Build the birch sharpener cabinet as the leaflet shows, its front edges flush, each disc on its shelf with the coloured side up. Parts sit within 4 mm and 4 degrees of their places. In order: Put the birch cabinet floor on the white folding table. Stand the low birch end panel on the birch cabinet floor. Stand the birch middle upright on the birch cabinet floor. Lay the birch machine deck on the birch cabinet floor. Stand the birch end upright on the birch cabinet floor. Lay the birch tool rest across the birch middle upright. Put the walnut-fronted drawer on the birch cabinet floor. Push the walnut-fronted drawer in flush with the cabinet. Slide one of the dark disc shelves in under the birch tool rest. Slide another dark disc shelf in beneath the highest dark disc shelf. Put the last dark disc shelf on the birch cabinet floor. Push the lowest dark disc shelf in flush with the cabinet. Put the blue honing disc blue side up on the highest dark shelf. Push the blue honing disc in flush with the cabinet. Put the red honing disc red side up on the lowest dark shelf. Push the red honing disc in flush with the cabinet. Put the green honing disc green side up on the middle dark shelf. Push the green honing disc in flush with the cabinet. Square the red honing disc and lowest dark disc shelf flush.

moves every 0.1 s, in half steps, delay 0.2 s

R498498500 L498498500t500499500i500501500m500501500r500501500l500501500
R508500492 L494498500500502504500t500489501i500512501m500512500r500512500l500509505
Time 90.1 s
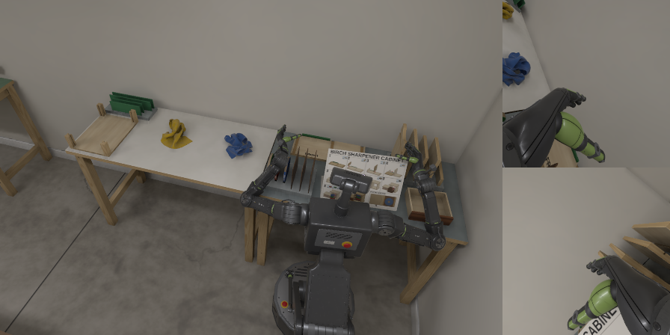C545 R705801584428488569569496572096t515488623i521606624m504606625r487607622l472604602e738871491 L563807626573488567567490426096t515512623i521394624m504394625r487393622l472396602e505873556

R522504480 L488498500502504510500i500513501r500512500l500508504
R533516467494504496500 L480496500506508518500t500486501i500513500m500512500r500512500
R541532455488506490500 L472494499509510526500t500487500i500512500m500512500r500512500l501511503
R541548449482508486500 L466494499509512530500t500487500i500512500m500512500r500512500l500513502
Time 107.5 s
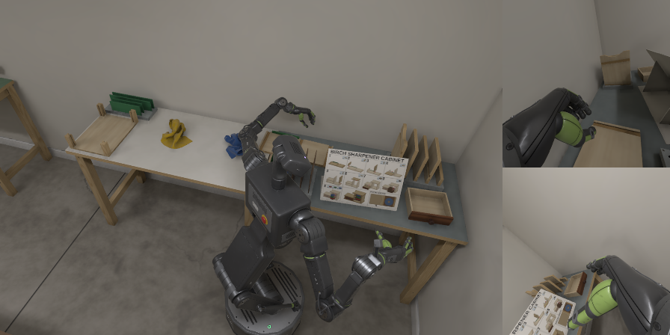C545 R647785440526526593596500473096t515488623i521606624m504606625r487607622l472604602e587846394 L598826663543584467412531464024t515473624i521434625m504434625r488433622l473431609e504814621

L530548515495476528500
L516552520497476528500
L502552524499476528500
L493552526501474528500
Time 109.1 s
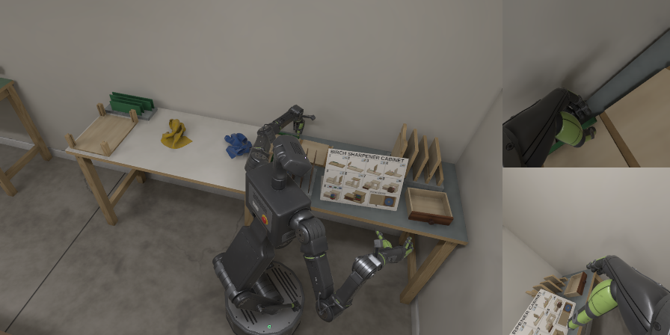C545 R647785440526526593596500473096t515488623i521606624m504606625r487607622l472604602e587846394 L585865689493598479465478409024t515473624i521434625m504434625r488433622l473431609e528811621

L498498498
hold
L500502498
L500514500502502500500
L500524500
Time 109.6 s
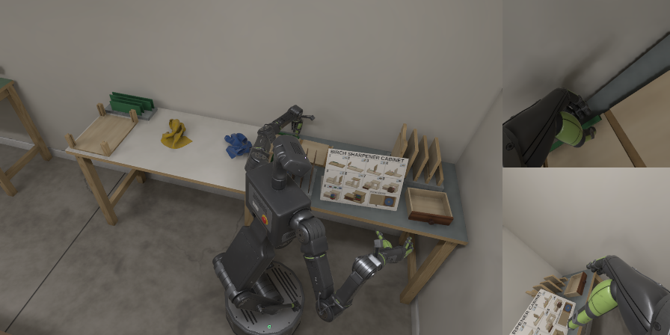C545 R647785440526526593596500473096t515488623i521606624m504606625r487607622l472604602e587846394 L583866690492598479468478408024t515473624i521434625m504434625r488433622l473431609e528811621

L500528500
L500524500
L500520498
L498514498
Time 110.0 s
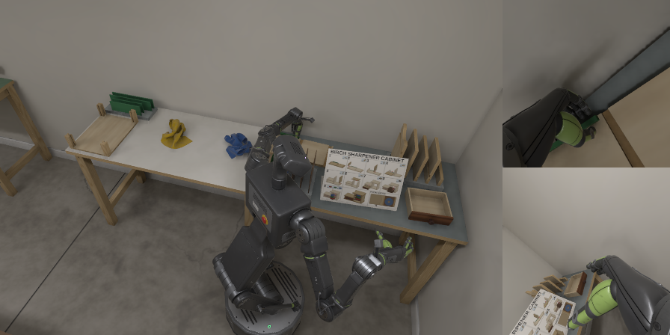C545 R647785440526526593596500473096t515488623i521606624m504606625r487607622l472604602e587846394 L584870691492598480467479408024t515473624i521434625m504434625r488433622l473431609e529813620

hold
hold
hold
hold
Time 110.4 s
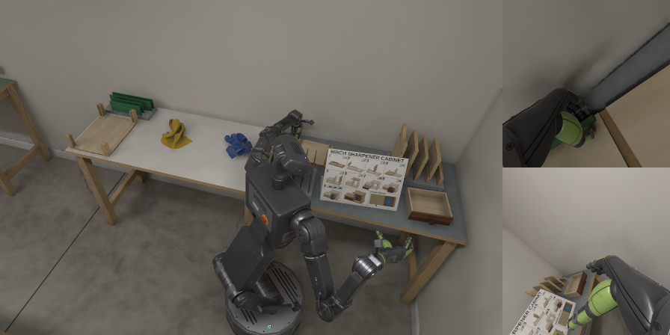C545 R647785440526526593596500473096t515488623i521606624m504606625r487607622l472604602e587846394 L584874691492598480467479408024t515473624i521434625m504434625r488433622l473431609e530814620

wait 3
Lt500495500i500503500m500504500r500505500l500505500
hold
Lt500495500m500504500r500505500l500505500
Lt500495500i500503501m500504501r500505500l500506500
Lt500495500i500503501m500504501r500505500l500506500
Lt500495500i500504500m500505500r500506500l500506500
